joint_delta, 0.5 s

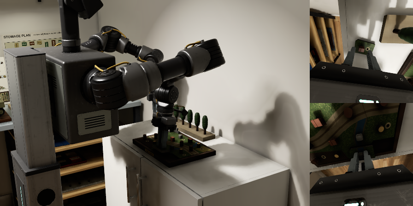R joints 101 3 -113 113 -63 9 19, 382 -37 854, -13 -1 -99, -1 -100 1, 16. L joints 103 34 -125 85 -63 13 -48, 580 333 847, 0 0 -100, -17 -99 0, 36. Torso joints 688. Base. Camera -431 -1379 1481, 49 83 -28, 86 -51 -3

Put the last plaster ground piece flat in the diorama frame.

R491496495503502473504484 L475493497485514486496464 B500500500
